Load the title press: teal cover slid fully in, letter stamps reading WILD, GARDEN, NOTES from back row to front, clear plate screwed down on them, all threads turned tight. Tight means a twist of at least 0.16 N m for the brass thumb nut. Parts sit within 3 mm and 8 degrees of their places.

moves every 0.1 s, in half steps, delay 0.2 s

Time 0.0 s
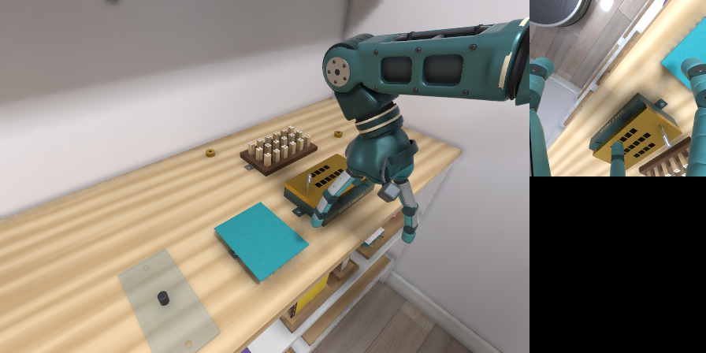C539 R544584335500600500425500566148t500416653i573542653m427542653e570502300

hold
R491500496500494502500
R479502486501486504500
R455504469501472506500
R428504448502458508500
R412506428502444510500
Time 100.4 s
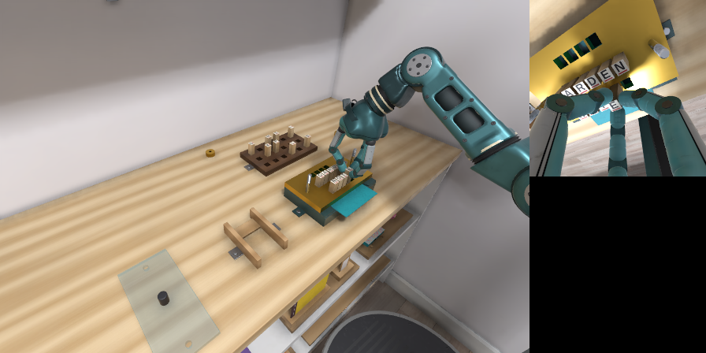C539 R553594377496600495594502467011t500484652i509505651m487508652e602556319

R500502500t500501500m501499500
R500506500t500499500i501500500m499500500
R500508500t500498500i501501500m499501500
R500508500i502501500m498501500
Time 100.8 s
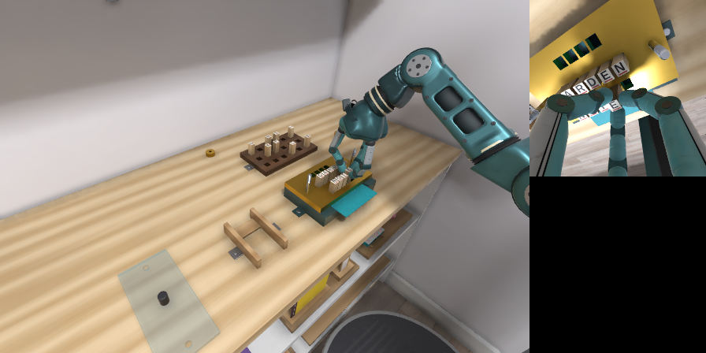C539 R553594377496600496594502467011t500484652i509505651m487508652e602556319

R500502500t500498500i503502500
R500496500i502501500
R500478500i504502501m499501500
R498466502i504502501
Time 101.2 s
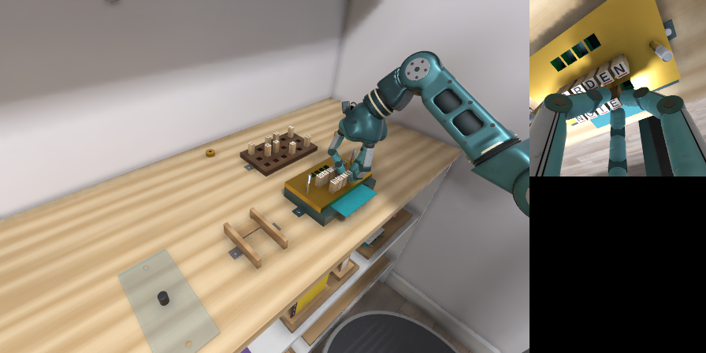C539 R553595377496600495594502467016t500482652i511506651m484509653e602556318

R492466512i504502501
R481480524500500498500i503502501
R461494547503500495500
R443506569505500493500
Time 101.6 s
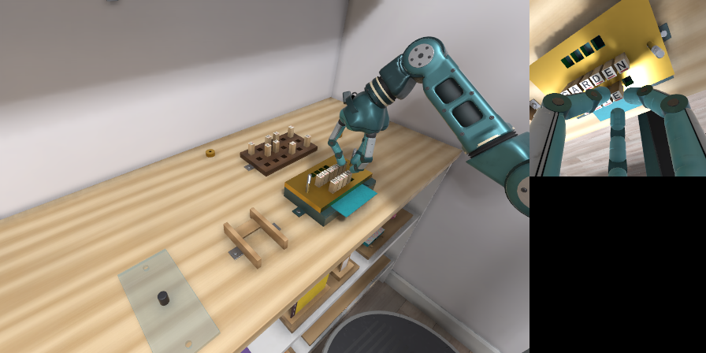C539 R552589379496600496594502467020t500481652i515509652m484509653e601556321

R430512586507500493500t500499500
R423512593509500492500
R420512596509500492500
R419512594509500494500
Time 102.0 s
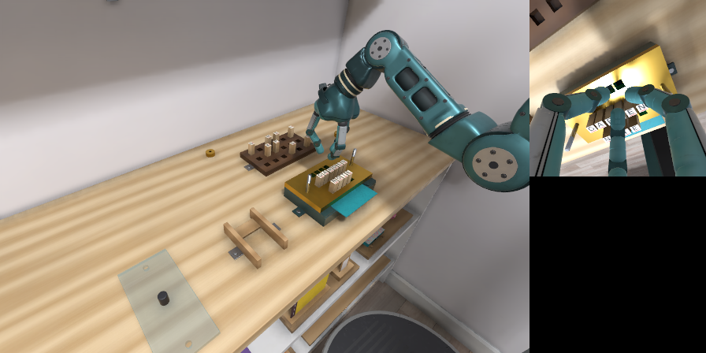C539 R540591394502600499594498467021t500481652i516509652m484510653e592554334

R422512596511500494500
R424512595511500494500
R425512591509500494500
R431512582509500494500
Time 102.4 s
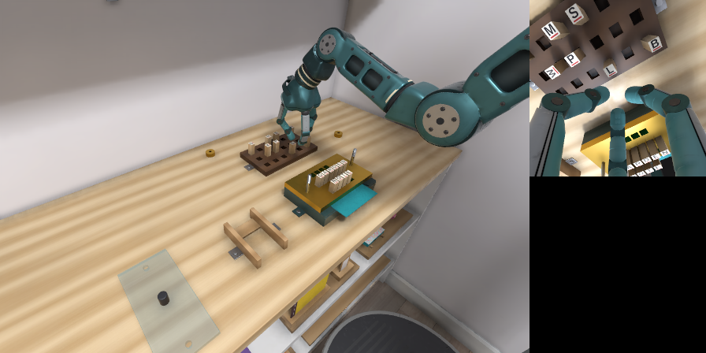C539 R524593414508600505594494467022t500480652i516509652m484510653e577546352

R449510562507500496500
R468510541506500499500
R486520519
R497530505
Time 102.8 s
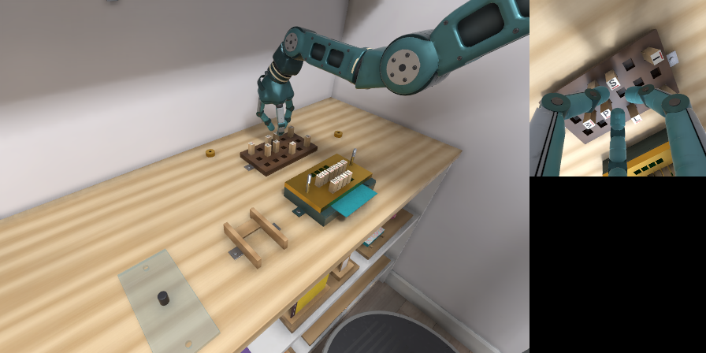C539 R511595429513599509594491466022t500480652i516509652m484510653e563531366

R502530500
R500524500
hold
hold
